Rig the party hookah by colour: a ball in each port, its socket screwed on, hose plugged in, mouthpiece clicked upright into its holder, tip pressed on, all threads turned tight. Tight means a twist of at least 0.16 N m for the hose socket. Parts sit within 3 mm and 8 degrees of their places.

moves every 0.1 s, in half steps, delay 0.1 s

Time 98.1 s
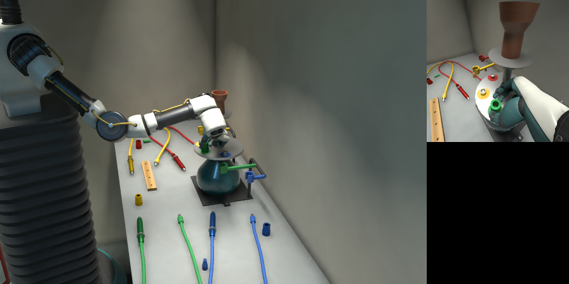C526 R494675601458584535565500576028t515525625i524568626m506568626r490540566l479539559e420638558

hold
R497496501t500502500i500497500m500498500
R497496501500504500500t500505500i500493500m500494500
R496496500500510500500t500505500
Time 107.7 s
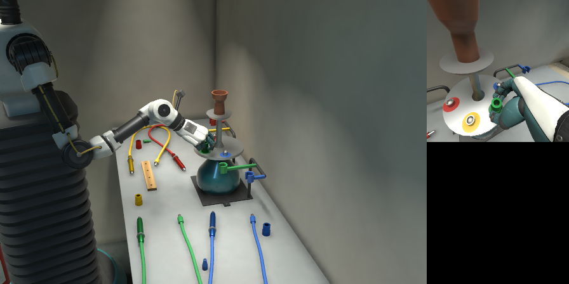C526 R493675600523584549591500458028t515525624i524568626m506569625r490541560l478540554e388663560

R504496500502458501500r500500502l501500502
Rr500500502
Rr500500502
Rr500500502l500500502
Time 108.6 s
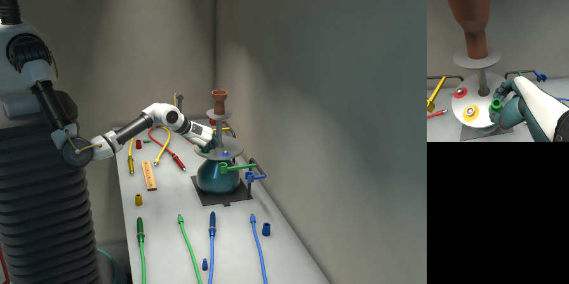C526 R493674600510584554598500481028t515525624i524568626m506568625r490541565l478539559e392656547

hold
R497498501498504499500t500502501i500495500m500496500
R497498501498508499500t500504501i500494500m500495500
R496496503500516500500t500504500i500494500m500495500
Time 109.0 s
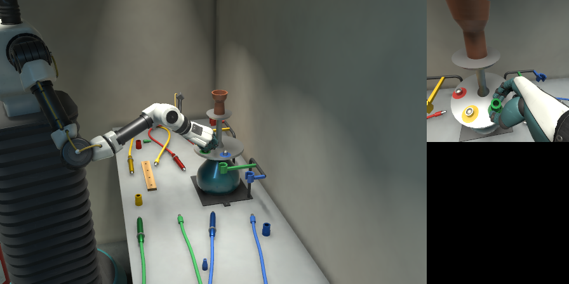C526 R493675600511584553598500480025t515526624i524566626m506566625r490541566l478539559e392656547

R496496503500528500500t500506500i500494500m500499500
R494498503500550500500t500501500i500494500
R493498505500570500500t501507498i499496498m500496498
R492498507500586500500t503522493i498490496m500490496r500500498l500500498
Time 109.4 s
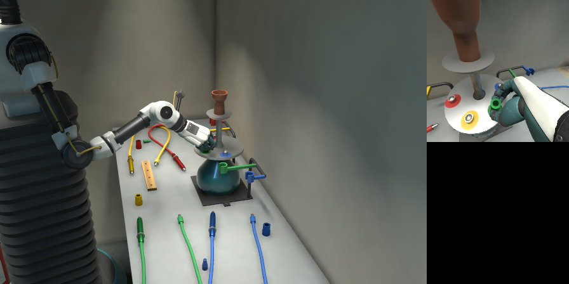C526 R493674600525584549589500454020t514527625i524561627m506564626r490541566l479539559e389661555

R491500509499592502500t505534486i497485493m499484493r500500497
R493498510497596501500t506537483i497482492m499483492l501500497
R494498511497596501500t506536484m499482492r500500497
R494500511500596500500r500500497l501501498
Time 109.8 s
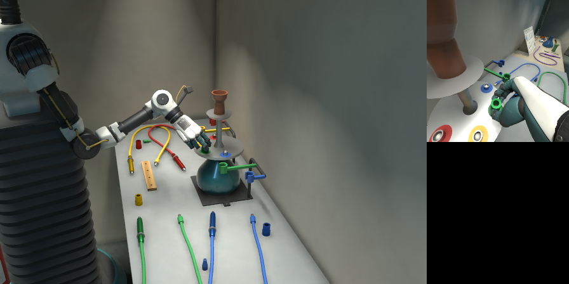C526 R493675600549584523542500409016t513530624i525560625m506563625r490541563l479539557e387666585

R496500512500596500500l501501498
R497498510500586500500t507535484r500500497l500500498
R497498510500572500500i496482493m499481491l500500498
R496498507500546500500
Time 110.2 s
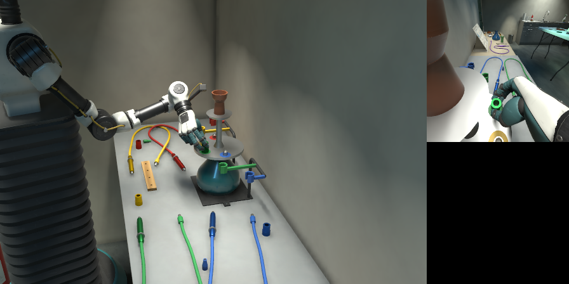C526 R493675601553584488479500402016t513531624i525560625m506564625r490540560l479540554e398656604

R496498503502520501500t508534485r500501497l500501498
R495498502
hold
Rt509531487i496483493m500481491l500501499
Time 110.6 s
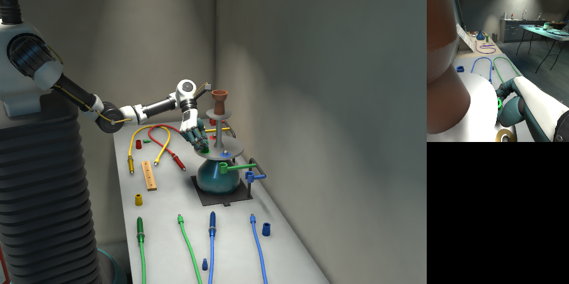C526 R493674601551584480465500406016t512531624i525560625m505564626r490541557l479541552e404651608

R495498502500498500500t504515496i498492498m501491497
R495498502500496500500t500499500i500501500m500501500r500500501l500500501
R495498502500494500500t500497500i500503500m500503500l500499501
R497498501502492501500t499496500i500504500m499505500
R498498499502482501500t501495500i499506499m500506500r500500502l501499502
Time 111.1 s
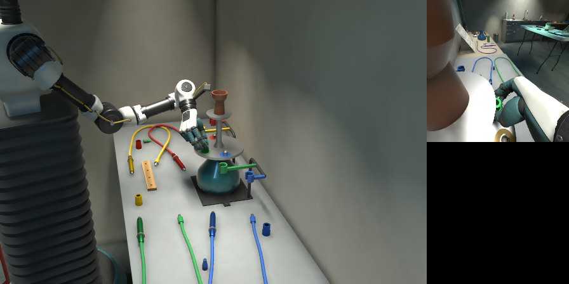C526 R493675601552584481467500406020t512529624i526563626m505566626r491541558l478541552e403652608

R497498496500470500500i499505499m501505499l501498503
R497498494500448500500t502498500i498503499m501500499r500499506l501498503
R498496490500424500500t502500500m501497499l500499505
R498496490501412498500i499499500m501497500
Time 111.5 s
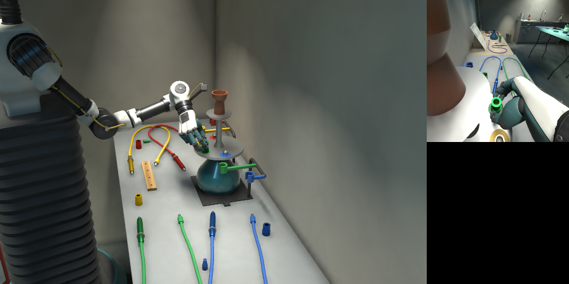C526 R493675601554584494488500401030t513525624i525569625m505571625r491541560l479539555e398657603

R498496490501408498500r499500502
R502496492501408498500r499500502
R504496493498408499500l500500501
R505496496498410499500
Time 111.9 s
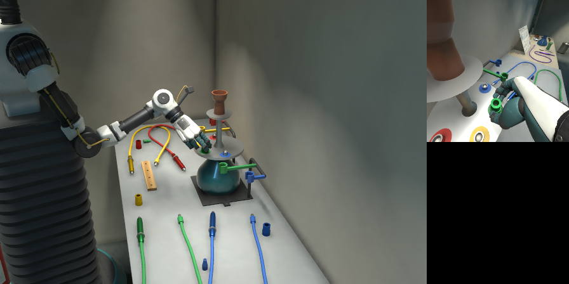C526 R493675600546584528551501414028t515525624i524568625m506568625r490540565l479539559e387666584

R505496498500412500500r500500501
R504494500502420501500
R503494499502430501500
R503496499502454501500
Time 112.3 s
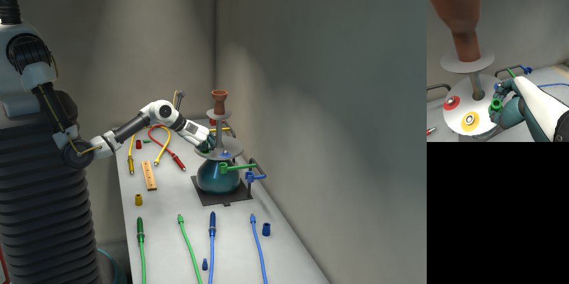C526 R493675600521584550592500461028t515525624i524568625m506568625r490540566l478539560e389661556

R501498498500480500500
R500498500500496500500
hold
Rm500499500
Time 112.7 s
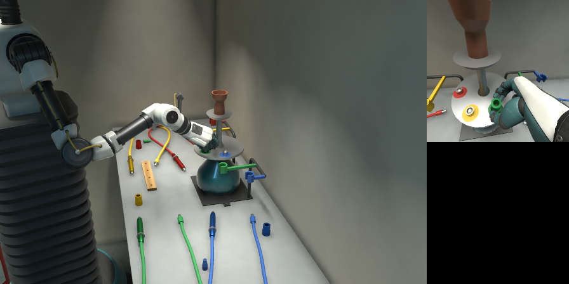C526 R493675600510584554598500482028t515525624i524568625m506568625r490540566l478539560e392656547

R500498500500502500500t500504500i500496500m500495500
R500498500500506500500
R497498501500514500500i500496500m500495500
R496496503500522500500t500499500i500496500m500495500
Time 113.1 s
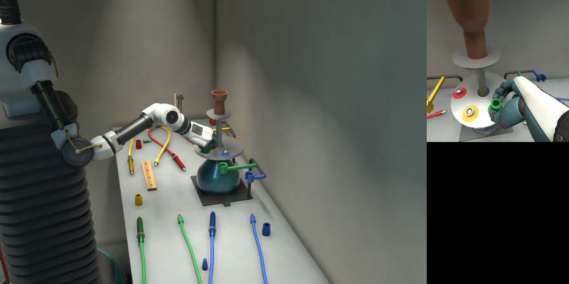C526 R493675600511584553598500480023t515527624i524565625m506564625r490540566l478539560e392657547

R494498503500540500500i500496500m500499500
R493498505500564500500i500496500m500500499
R492498507500582500500t501505500i500499500m500497499
R491498509499590502500t502519495i498493497m499490496r500500498l501501498
